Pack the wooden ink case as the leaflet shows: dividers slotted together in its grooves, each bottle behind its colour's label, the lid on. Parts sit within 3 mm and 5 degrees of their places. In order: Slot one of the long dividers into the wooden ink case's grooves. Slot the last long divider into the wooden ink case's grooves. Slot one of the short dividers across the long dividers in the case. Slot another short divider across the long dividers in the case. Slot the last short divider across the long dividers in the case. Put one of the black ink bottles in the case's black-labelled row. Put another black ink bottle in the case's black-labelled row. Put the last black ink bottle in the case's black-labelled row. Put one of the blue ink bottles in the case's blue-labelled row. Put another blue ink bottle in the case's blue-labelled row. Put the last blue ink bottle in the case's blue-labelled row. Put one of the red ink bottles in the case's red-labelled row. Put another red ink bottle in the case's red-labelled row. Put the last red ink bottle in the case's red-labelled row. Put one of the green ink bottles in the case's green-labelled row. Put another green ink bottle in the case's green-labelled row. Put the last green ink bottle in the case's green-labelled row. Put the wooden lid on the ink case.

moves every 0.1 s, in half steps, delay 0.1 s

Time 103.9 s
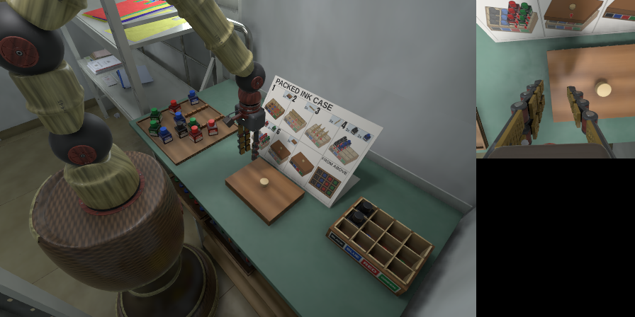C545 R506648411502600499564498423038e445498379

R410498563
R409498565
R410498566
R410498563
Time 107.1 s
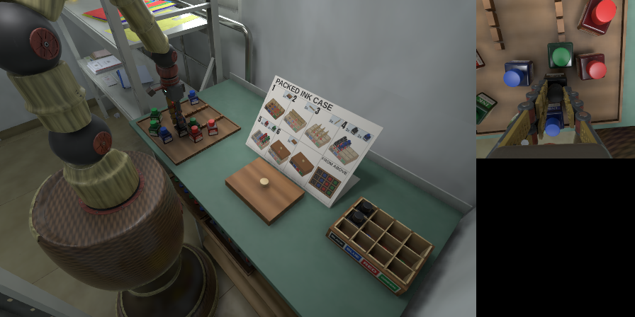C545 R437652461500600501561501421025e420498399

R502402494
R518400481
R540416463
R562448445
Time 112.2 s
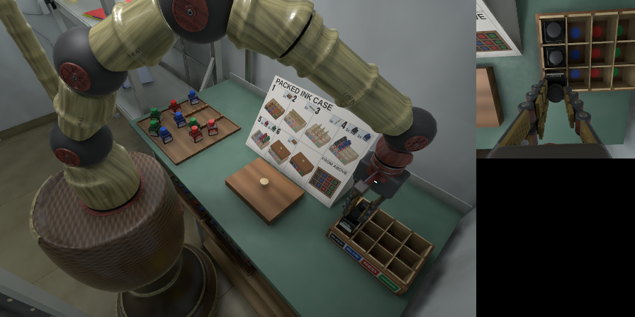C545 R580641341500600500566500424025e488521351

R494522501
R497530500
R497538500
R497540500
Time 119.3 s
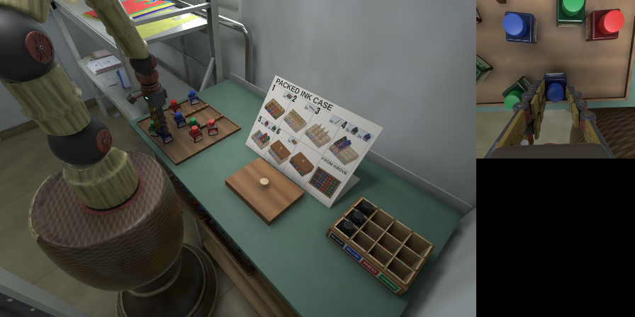C545 R422656452500600500567500425027e414498396

hold
hold
hold
hold
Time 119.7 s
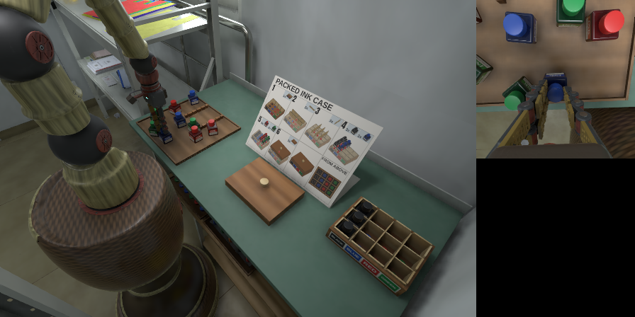C545 R422656452500600500567500425025e414498396

R498496496
hold
hold
hold
R500476497
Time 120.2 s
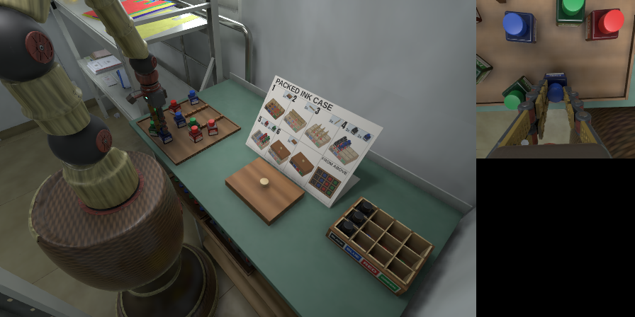C545 R421656452500600500567500425025e413498396

R500450497
R500420497
R502404494
R520402485
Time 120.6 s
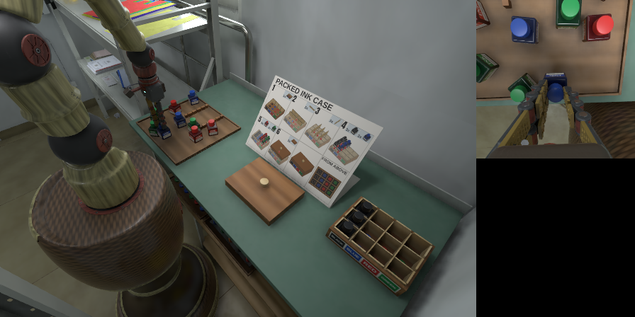C545 R422644452500600501567500426025e412492384

R541414472
R568448457
R585480446
R593498442
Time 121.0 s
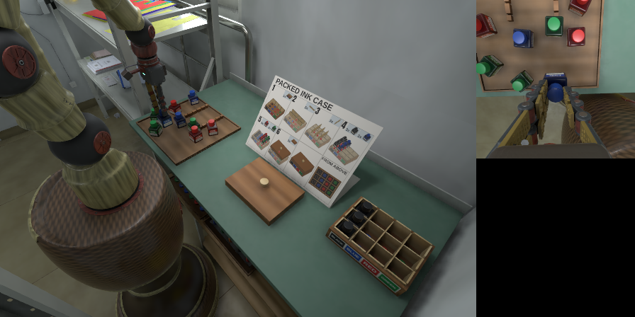C545 R432630445499600501567501426025e412488371

R595500440
R595502440
R594502437
R594502437
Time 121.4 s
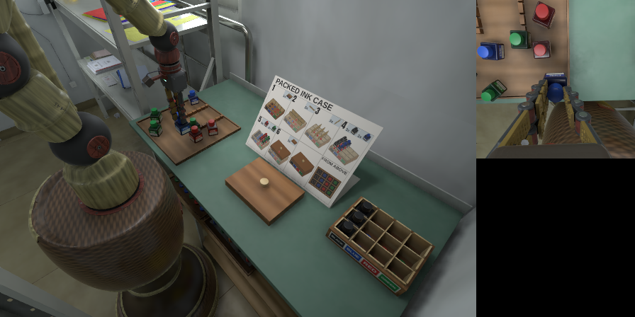C545 R453631433499600501567501425025e414488368

R596500439
R595500440
R595502440
R596502439
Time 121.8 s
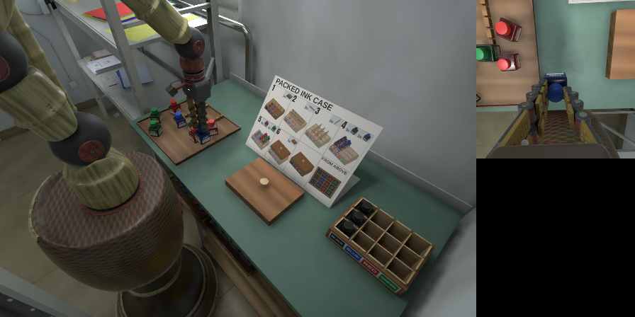C545 R473631421499600501567501425025e419489369

R596500439
R596500439
R596502439
R598502440
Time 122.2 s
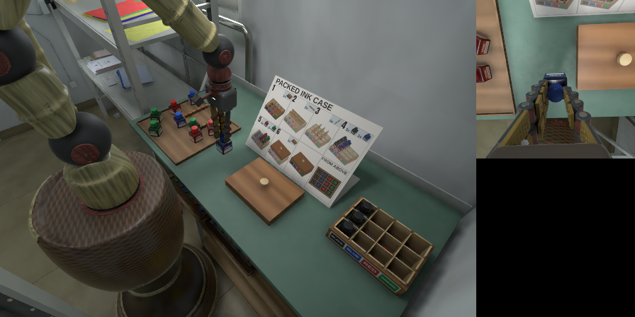C545 R494632408499600501567501425025e429490371

R596500442
R596500442
R596502442
R598502440
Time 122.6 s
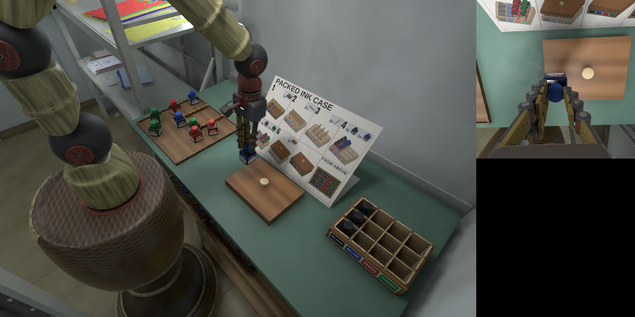C545 R514633397500600500567501425025e442494371

R598502440
R599502441
R598502443
R598502443
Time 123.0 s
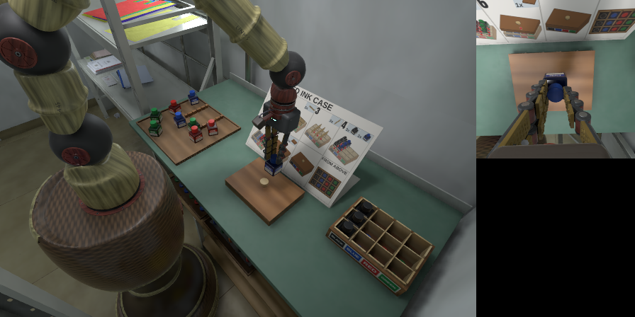C545 R535634385500600500567500425025e457499368

R599500444
R598500446
R598502446
R598502446
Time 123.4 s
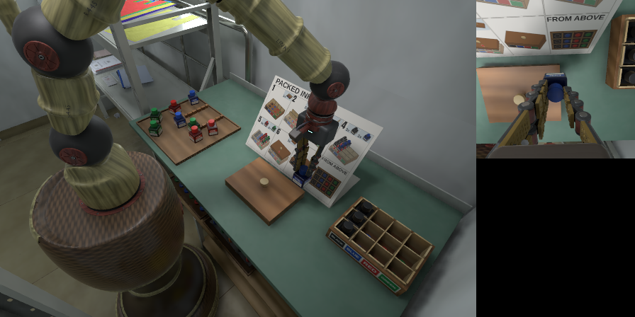C545 R556634373500600500567500425025e471506365

R598502448
R598500448
R598502448
R597502450
